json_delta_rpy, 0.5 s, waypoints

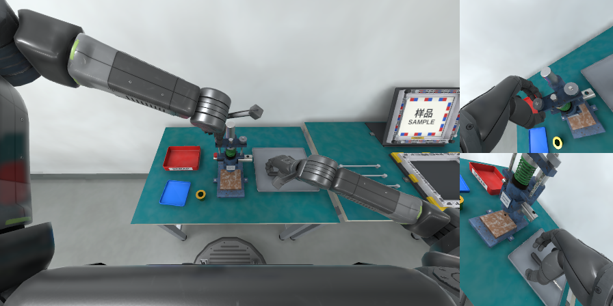R 361 -175 911, 0 0 -100, 94 35 0, 50, tips 15 14 124, 23 79 125, 6 79 125, -10 40 66, -21 39 59. L 427 36 1056, 0 0 -100, -99 -14 0, 31, tips 15 -24 124, 24 -70 125, 6 -70 125, -10 -40 63, -22 -40 57. Base. Head 0 52. Camera 69 -2 1444, 61 0 -79, 0 -100 0

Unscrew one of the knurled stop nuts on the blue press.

{"right": {"position": {"x": 0.1, "y": 0.6, "z": 0.3}, "thumb": {"thumb_x": 0.1, "thumb_y": 0.1, "thumb_z": 0.0}, "index": {"index_x": -0.2, "index_y": -0.3, "index_z": 0.0}, "middle": {"middle_x": 0.0, "middle_y": -0.5, "middle_z": 0.0}, "ring": {"ring_x": -0.1, "ring_y": 0.2, "ring_z": -0.5}, "little": {"little_x": 0.6, "little_y": 0.1, "little_z": -0.5}}, "left": {"position": {"x": -0.1, "y": 2.2, "z": 0.2}, "rotation": {"roll": -0.4, "pitch": 0.2, "yaw": -52.7}, "grip": 0.31, "thumb": {"thumb_x": -0.1, "thumb_y": 0.1, "thumb_z": 0.0}, "index": {"index_x": 0.0, "index_y": 1.1, "index_z": 0.0}, "middle": {"middle_x": -0.1, "middle_y": -0.3, "middle_z": -0.6}, "ring": {"ring_x": 0.0, "ring_y": -0.6, "ring_z": 2.4}, "little": {"little_x": 0.1, "little_y": 0.3, "little_z": 2.7}}, "base": {"forward": 0.0, "left": 0.1, "turn_left": 0.0}}
